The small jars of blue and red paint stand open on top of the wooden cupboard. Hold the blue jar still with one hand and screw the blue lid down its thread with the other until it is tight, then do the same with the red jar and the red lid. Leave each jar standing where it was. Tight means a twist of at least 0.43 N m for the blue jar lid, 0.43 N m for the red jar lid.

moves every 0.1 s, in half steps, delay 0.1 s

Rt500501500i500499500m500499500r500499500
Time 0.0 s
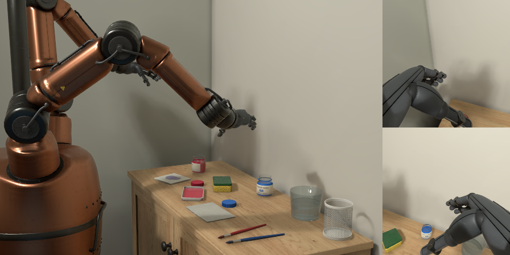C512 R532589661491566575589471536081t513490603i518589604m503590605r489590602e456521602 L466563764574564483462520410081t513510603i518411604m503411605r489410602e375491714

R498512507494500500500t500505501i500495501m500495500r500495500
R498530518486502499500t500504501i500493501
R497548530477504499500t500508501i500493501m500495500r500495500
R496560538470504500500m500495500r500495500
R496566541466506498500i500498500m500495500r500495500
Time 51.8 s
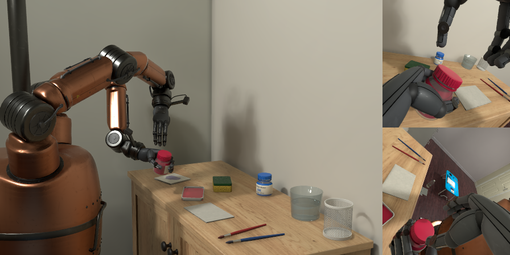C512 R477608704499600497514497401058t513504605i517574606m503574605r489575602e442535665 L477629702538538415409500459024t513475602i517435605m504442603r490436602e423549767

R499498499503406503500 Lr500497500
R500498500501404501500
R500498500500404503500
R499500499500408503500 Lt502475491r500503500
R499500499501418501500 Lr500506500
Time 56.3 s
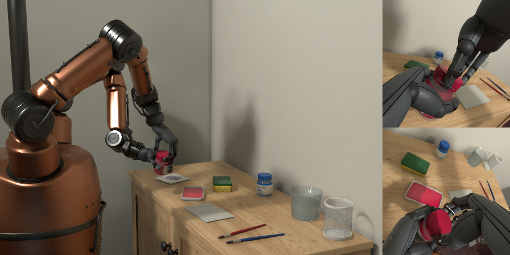C512 R477620705479594525585530458037t504512604i520562606m504562606r489553602e450523643 L477629702537538415408500460024t513476602i518435606m504443603r489436601e423548767

Lr500503500
Rt518540485r500497499 Lr500506500
R497498500500504503500
R497498500498512504500 Lr500497500
R497500500495522507500t518540485i496472490r500499500
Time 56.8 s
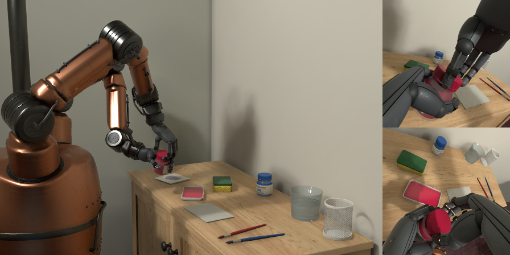C512 R477620705479594526584531456037t506512604i521562606m504561606r490551602e450523643 L477629702537538415408499460024t513476602i518435606m504443603r489438602e423548767

R497498500495526510500
R496498501495526510500t519541484i494472489r500501500 Lr500502500
R499498501497518505500t520540484i491471488r500501500 Lr500505500
hold
Rt520541484i495471489r500498499 Lm500505498r500497500
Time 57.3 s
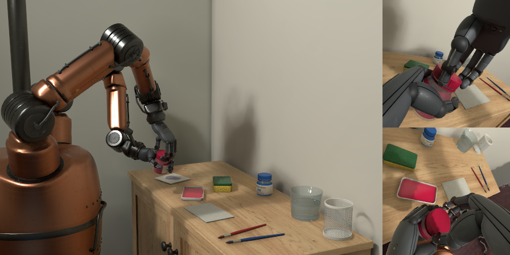C512 R476620705479594526574533442037t508512604i521562606m503560606r490551602e451525646 L477629702536538415408499460021t514475602i518435606m504446601r489438602e423548767

hold
hold
Ri504475492m500488495r500499500 Lt502477492i499513498r500502500
R500498500497508503500 Lr500506500
R501498501497518505500
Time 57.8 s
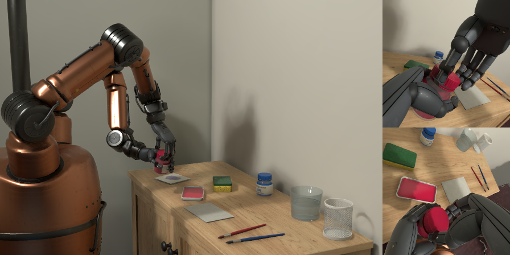C512 R476620705478594526574533441035t514511605i515562605m503556604r490549601e451525646 L478629702536537415408499460020t514474601i517435605m504446601r489436602e423548767

R503498503497520505500i500473491m501491497r500501500 Lt501477492i500511499r500497500
Rt512541484i499472490r500502501
R503498500
Rr500499500 Lr500501500
Ri504475491r500500499 Lr500505499
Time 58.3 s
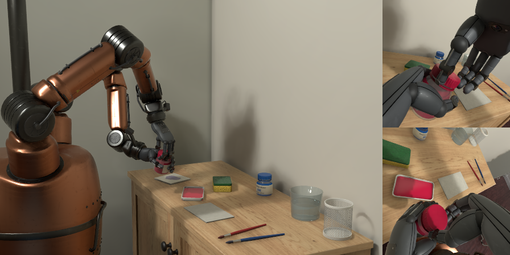C512 R475620705478594525568534435030t515514604i512560605m503553604r490550602e451526647 L478629703537537415408499460020t514473601i517435605m504446601r489434602e423548767

R507498502t506521495i503487497m500497499r500500499
Rt499500500i499500500m500501500r500501500 Lr500499500
Rt500498500i498502500m500503500r500503501 Li500513499r500495501
Rt501496500i498504500m500505500r500505501
Rt502492499i500510500m500513501r500517501 Lt500478492i500512499r500501500
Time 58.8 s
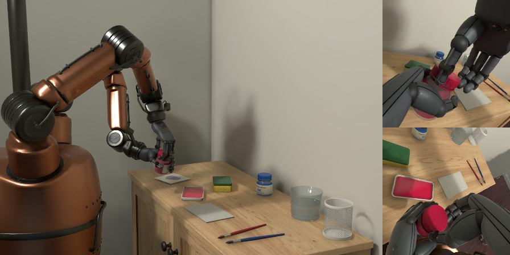C512 R475620705478594526567534434035t513511605i513563605m503555604r490551601e451526647 L478629703537537415409499459020t514473602i518435605m504445601r489435602e423548767

Rt502489499i501516499m501518501r500517501 Lr500506499
Rt500492499i501509499m501521500
Rt499499500i502502500m501511500r500510500 Lt502477492r500499500
R501500501m500502500 Lr500495501
R504498504t499504501i503498501
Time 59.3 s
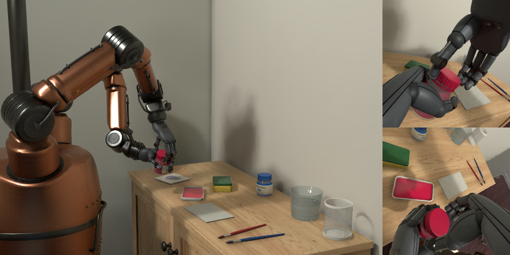C512 R476620705478594526567534434060t514502604i515574605m503576605r490572603e451527647 L477629702538538415409500459020t513474602i518436604m504445601r489436602e423549767

R504498507 Lt502476491r500502500
Lr501506499
hold
Lr500497500
hold
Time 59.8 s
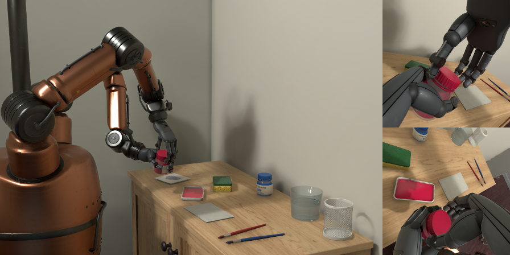C512 R477620706478594526567534434056t513505605i517574606m503574605r490574602e451527648 L477629702538538415409500459020t513474602i518436604m504445601r490438601e423549767

Rt500504500i500497500m500495501r500496500
Lt503476491i499510500r500505500
Rt500504500i500497500m500495500r500495500
Rt499504500i501496500m500495500r500495500
Rt499504500m500494500r500495500 Li499513499m500505499r500496500
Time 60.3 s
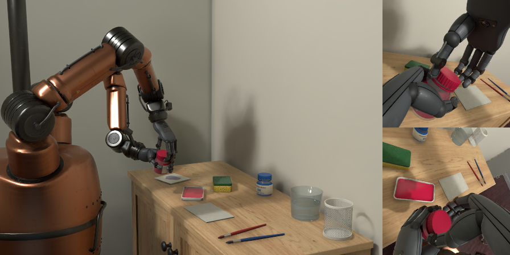C512 R477620706478594526567534434048t513508605i517570606m503568605r490568602e451527648 L477629702538538415409500459021t513474602i518435605m504446601r490438602e423549767

Rt500499500i500496500m500495500r500495500
Ri500495500m500494500r500495500
Ri500495500m500499500r500495500 Lr500504500
Ri500494500r500494500
Ri500496500r500494500
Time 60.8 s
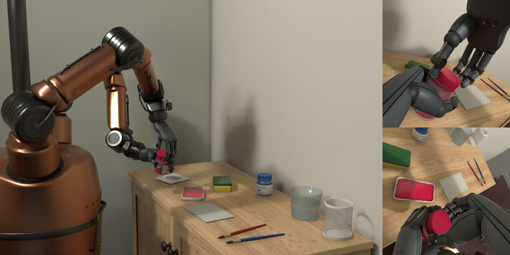C512 R477620706478594526567533434044t513507605i518564606m503564606r490561602e451527648 L477629702538538415409500459021t513474602i518435605m504445602r490437602e423549767

Rt500512499i500493499m500495499r500497500 Lr500497500
Rt501525496i499487497m500492498
Rt502533492i499482495m500489497
Ri499482495 Lr500503500
Rt503532492i500478494m501487497r500497500 Lr500506499
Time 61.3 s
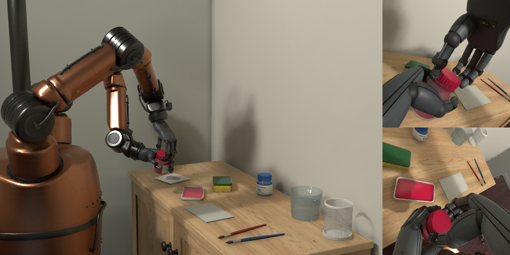C512 R477620706478594526567534434040t513511604i517563606m503562606r490557602e451527648 L477629702538538415409500459021t513474602i518435605m504445602r490434602e423549767

Lm500504499r500504500
Ri499478494 Lr500497500
hold
hold
Lt501488497i500506500m500502500r500500501
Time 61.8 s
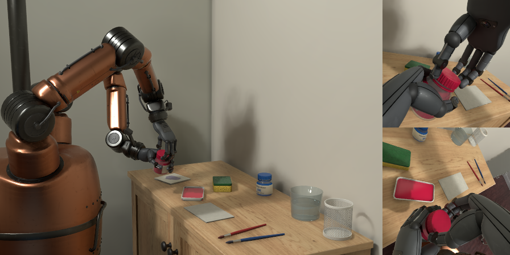C512 R477620706478594526567533434039t513510605i518563606m503562606r490555603e451527648 L477629702538538415409500459021t513474602i518435605m503445602r489435602e423549767

Lt501500500i500501500m500501500r500502500
Lt500502500i500498500m500498500r500501500
Lt500503500i500496500m500496500r500497500
Lt499511501i500490500m500487501r500490500
Lt500527502i500481500m500476503r500484500
